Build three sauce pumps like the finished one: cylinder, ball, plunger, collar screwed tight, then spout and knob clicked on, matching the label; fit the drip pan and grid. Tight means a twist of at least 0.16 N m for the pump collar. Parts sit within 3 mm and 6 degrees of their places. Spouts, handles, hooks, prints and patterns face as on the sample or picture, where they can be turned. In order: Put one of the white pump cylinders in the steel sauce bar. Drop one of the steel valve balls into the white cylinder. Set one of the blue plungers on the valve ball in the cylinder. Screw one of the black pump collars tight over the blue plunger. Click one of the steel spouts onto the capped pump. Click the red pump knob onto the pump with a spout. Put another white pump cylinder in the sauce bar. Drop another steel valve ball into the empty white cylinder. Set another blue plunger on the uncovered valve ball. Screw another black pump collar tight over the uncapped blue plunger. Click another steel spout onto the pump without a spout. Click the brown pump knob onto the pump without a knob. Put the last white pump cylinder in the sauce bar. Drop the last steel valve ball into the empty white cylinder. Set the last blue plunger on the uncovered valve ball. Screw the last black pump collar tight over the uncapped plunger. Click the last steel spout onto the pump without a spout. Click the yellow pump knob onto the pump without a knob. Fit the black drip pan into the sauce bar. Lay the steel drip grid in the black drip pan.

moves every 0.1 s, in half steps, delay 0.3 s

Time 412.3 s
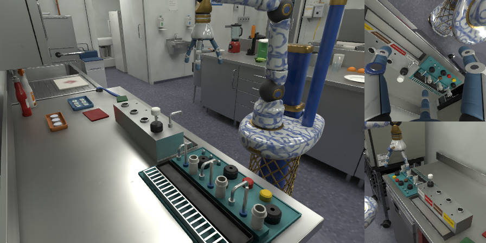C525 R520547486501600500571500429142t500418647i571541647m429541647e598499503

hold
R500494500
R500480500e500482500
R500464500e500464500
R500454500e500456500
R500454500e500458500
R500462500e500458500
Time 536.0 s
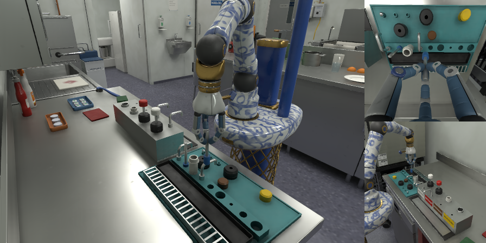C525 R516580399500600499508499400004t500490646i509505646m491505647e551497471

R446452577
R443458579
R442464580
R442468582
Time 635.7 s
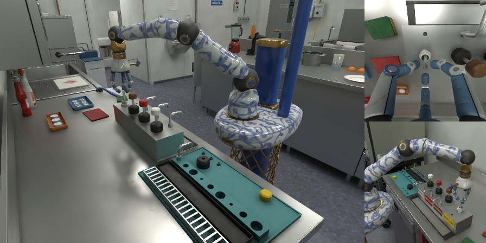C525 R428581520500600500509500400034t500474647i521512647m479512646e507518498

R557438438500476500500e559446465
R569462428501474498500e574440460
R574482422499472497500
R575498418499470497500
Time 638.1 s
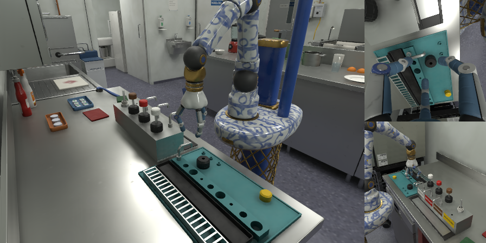C525 R513600431500600500599500485060t500462647i533519647m467519646e559491481

R508550490500496500500
R500526500
R499508502
hold
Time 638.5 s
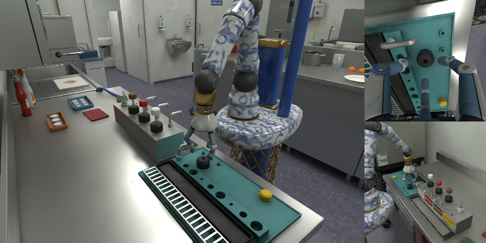C525 R519615425500600501600500494060t500462647i533519647m467519646e556495471

hold
hold
R500520500
R499538502t500502500i498499500m502499500
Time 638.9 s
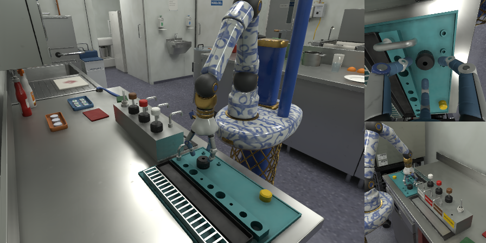C525 R519616425500600500600500494060t500462647i533519647m467519646e556496470

R499540502t500505499i494496498m506497499
R500528500t500502500i498499500m502499500
R500516500
hold
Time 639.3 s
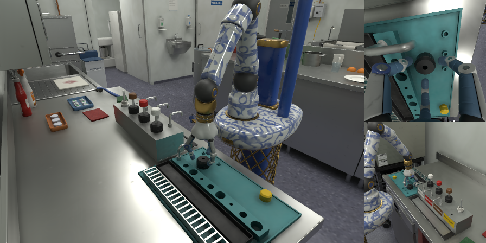C525 R519622425500600500600500494057t500464647i532518647m469518646e554498467

hold
Rt500503500i497498500m502499500
Rt500508500i495497500m504498500
Rt500507500
Rt500505500i495497500m504498500
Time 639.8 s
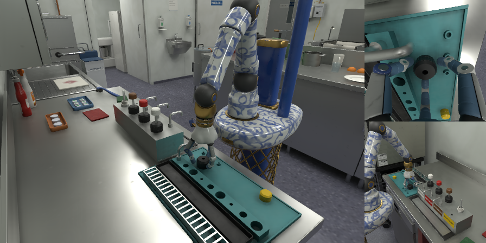C525 R519624425500600500600500494054t500465647i531518647m470517646e553499465

Rt500499500i499499500m504498501
Rt500504499i494496498m505497499
Rt500511496i486492494m512493495
Rt500518493i479488490m518489491
Rt500518493i478488490m519489491
Rm519489491
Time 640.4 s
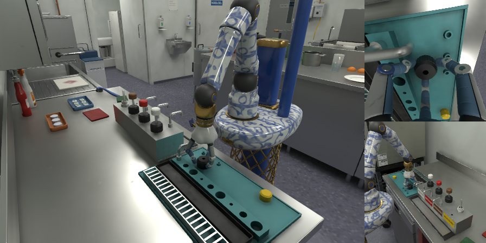C525 R519624425500600500600500494045t500470647i527515647m474515647e553499465

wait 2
R499476502
R497450503
R492424510500502500500
R484406518500504500500
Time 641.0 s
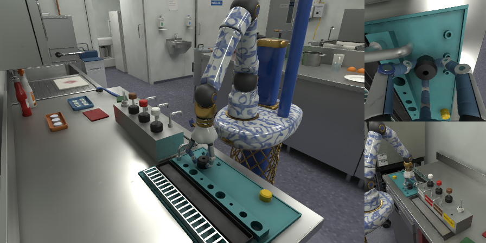C525 R519624425500600500600500494043t500471646i526515646m475515646e554498467

R474402528500506500500
R466408538500506500500
R456418547500506500500
R448426557501508498500
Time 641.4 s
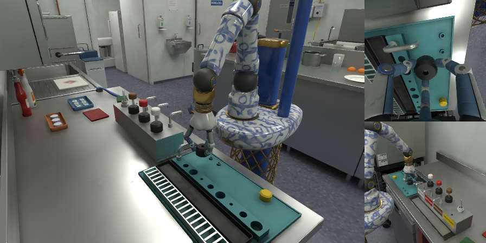C525 R516606428500600500600500492043t500471646i526515646m475515646e558492479

R441438563503508499500
R438446566502508501500
R434454569500508500500
R433460572500510500500
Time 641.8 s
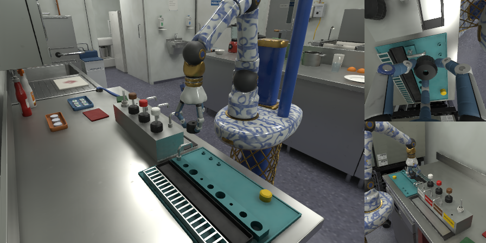C525 R506589439500600499599500487043t500471646i526515646m475515646e560489489

R430468573502510501500
R429472575502510501500
R429476577502510501500e477508489
R429480577502508501500
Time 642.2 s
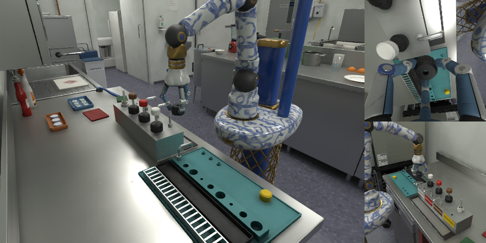C525 R492579454500600499598500480043t500471646i526515646m475515646e558488493

R428482575500508500500
R427486576500510500500
R426488578501510503500
R429490577501510503500i480487491m518488491
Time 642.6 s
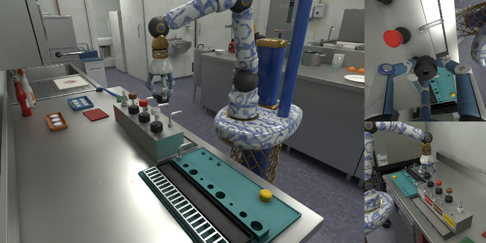C525 R476574470500600500597500474043t500471646i526515646m475515646e551491490

R429492577500510500500
R426494578500508500500
R426496578501508503500
R428498579501508503500
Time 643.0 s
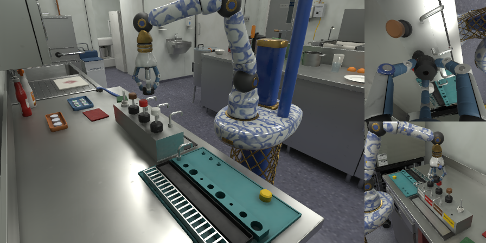C525 R460572487501600500594499467042t500471646i526515646m475515646e538495489

R428500579501508503500
R428502579501506503500
R430504573499506502500
R439510566
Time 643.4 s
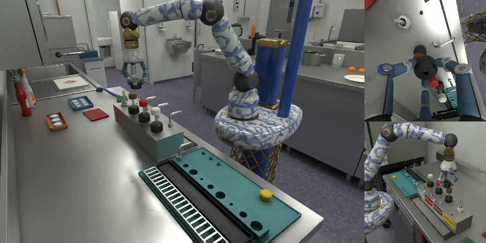C525 R444571504501600500592499461042t500471646i526515646m475515646e522504493

R458522546e456544524
R479530520501502503500
R494520504
hold
